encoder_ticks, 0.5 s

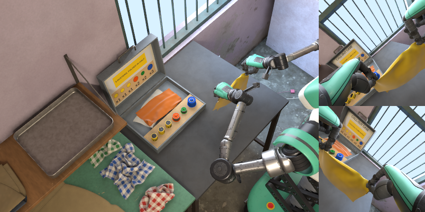R joints 85 53 -78 127 -142 73 -110, 509 -79 224, 24 5 -97, 96 14 24, 0, tips 13 42 121, 23 42 123, 6 55 122, -10 43 56, -22 42 51. L joints 65 48 -56 127 32 -82 57, 511 113 224, 25 -4 -97, -96 14 -25, 0, tips 14 -41 122, 24 -46 124, 5 -53 122, -10 -43 56, -22 -41 51. Torso joints 218. Base. Camera -125 963 1751, 45 -33 -83, -70 -71 -10
3021,2651,1156,3496,430,2880,799,0,13,42,121,23,42,123,6,55,122,-10,43,56,-22,42,51,2785,2594,1409,3496,2413,1119,2699,0,14,-41,122,24,-46,124,5,-53,122,-10,-43,56,-22,-41,51,218,0,0,2048

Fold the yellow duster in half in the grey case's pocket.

3039,2545,1154,3418,426,2910,805,0,19,64,110,18,32,117,6,46,118,-10,42,56,-21,42,51,2788,2663,1436,3469,2469,1190,2653,0,19,-67,109,18,-32,117,5,-43,118,-10,-43,56,-21,-41,51,218,0,0,2048
